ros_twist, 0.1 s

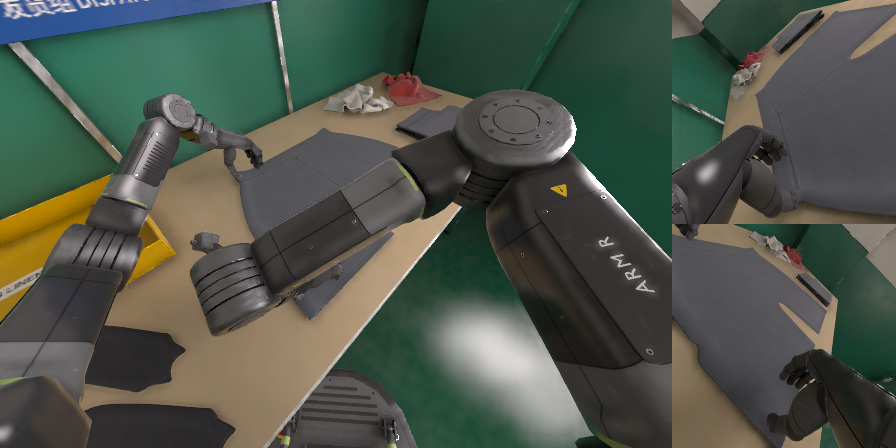R 342 71 40, 0 0 -100, 85 -53 0, 50, tips 15 15 124, 21 79 125, 4 80 126, -12 80 122, -28 82 109. L 675 295 40, 0 0 -100, -77 64 0, 50, tips 15 -15 124, 21 -79 125, 4 -79 125, -12 -80 122, -28 -82 109. Base. Head 3 42. Camera 160 7 454, 62 4 -78, 5 -100 -1

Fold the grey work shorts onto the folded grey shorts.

right_twist: {linear: {x: 0.000, y: -0.002, z: -0.029}, angular: {x: 0.00, y: 0.00, z: 0.00}}
right_gripper: {position: 0.050}
right_thumb: {thumb_x: 0.000, thumb_y: 0.000, thumb_z: 0.000}
right_index: {index_x: 0.000, index_y: 0.000, index_z: 0.000}
right_middle: {middle_x: 0.000, middle_y: 0.000, middle_z: 0.000}
right_ring: {ring_x: 0.000, ring_y: 0.000, ring_z: 0.000}
right_little: {little_x: 0.000, little_y: 0.000, little_z: 0.000}
left_twist: {linear: {x: 0.004, y: -0.002, z: -0.020}, angular: {x: 0.00, y: 0.00, z: 0.00}}
left_gripper: {position: 0.050}
left_thumb: {thumb_x: 0.000, thumb_y: 0.000, thumb_z: 0.000}
left_index: {index_x: 0.000, index_y: 0.000, index_z: 0.000}
left_middle: {middle_x: 0.000, middle_y: 0.000, middle_z: 0.000}
left_ring: {ring_x: 0.000, ring_y: 0.000, ring_z: 0.000}
left_little: {little_x: 0.000, little_y: 0.000, little_z: 0.000}
cmd_vel: {linear: {x: 0.000, y: 0.000}, angular: {z: 0.00}}
head: {pan: 0.00, tilt: 0.00}
